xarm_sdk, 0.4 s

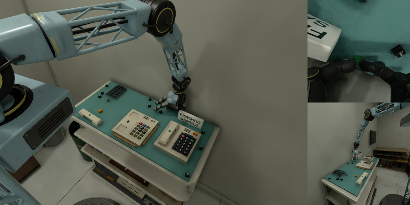R 777 -277 30, 11 9 -99, -24 97 6, 6, tips 0 -17 158, 30 119 161, 0 12 160, -30 116 164. Base. Camera -98 -452 896, 69 25 -68, 37 -93 3
arm.set_servo_cartesian([776.7, -276.6, 29.5, 176.3, 7.6, -166.6])
arm.set_gripper_position(32)
arm.move_thumb(0.0, -16.9, 158.0)
arm.move_index(30.3, 119.4, 161.2)
arm.move_middle(0.0, 12.1, 160.2)
arm.move_ring(-30.3, 116.0, 164.5)
base.move(0.0, 0.0, 0.0)

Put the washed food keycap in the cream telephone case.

arm.set_servo_cartesian([772.5, -275.0, 34.5, 176.3, 7.6, -165.3])
arm.set_gripper_position(12)
arm.move_thumb(0.0, -15.9, 157.0)
arm.move_index(30.3, 115.8, 164.0)
arm.move_middle(0.0, 10.4, 159.1)
arm.move_ring(-30.3, 120.0, 160.9)
